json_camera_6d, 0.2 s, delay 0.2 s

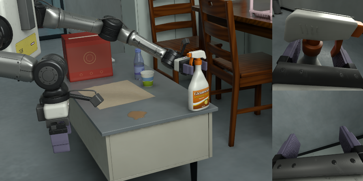R -183 118 1030, 10 94 32, 12 31 -94, 94. L 268 -98 1807, 61 27 -75, -79 25 -56, 74. Base. Camera 714, -7 -94 -33
{"right": {"position": [-0.183, 0.118, 1.030], "rotation": [0.988, -0.130, 0.086, 0.122, 0.309, -0.943], "gripper": 0.094}, "left": {"position": [0.268, -0.098, 1.807], "rotation": [-0.036, -0.930, -0.365, -0.794, 0.249, -0.555], "gripper": 0.074}, "base": [0.000, 0.000, 0.000]}

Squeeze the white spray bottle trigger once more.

{"right": {"position": [-0.183, 0.118, 1.030], "rotation": [0.988, -0.130, 0.086, 0.123, 0.309, -0.943], "gripper": 0.094}, "left": {"position": [0.272, -0.100, 1.810], "rotation": [-0.036, -0.930, -0.365, -0.794, 0.248, -0.554], "gripper": 0.042}, "base": [0.000, 0.000, 0.000]}
